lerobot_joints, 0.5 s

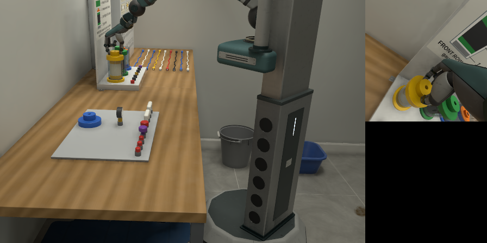R joints -31 44 87 11 0, 623 360 170, 0 0 -100, 85 53 0, 21, tips 0 21 123, 18 69 126, 7 44 70. Torso joints 727. Base. Camera -827 1379 518, 65 -67 -37, -71 -70 3
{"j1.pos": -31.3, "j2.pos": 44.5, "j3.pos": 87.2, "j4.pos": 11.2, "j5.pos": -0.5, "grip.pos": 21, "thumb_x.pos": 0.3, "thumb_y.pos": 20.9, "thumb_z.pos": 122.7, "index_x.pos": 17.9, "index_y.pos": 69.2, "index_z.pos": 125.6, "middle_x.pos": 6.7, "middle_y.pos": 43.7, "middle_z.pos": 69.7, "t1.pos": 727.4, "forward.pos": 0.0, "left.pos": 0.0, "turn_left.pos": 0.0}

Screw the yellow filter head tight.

{"j1.pos": -30.8, "j2.pos": 44.4, "j3.pos": 87.2, "j4.pos": 11.5, "j5.pos": -0.2, "grip.pos": 32, "thumb_x.pos": 17.0, "thumb_y.pos": 14.4, "thumb_z.pos": 124.8, "index_x.pos": 13.8, "index_y.pos": 76.4, "index_z.pos": 125.7, "middle_x.pos": 6.7, "middle_y.pos": 43.7, "middle_z.pos": 68.9, "t1.pos": 727.4, "forward.pos": 0.0, "left.pos": 0.0, "turn_left.pos": 0.0}
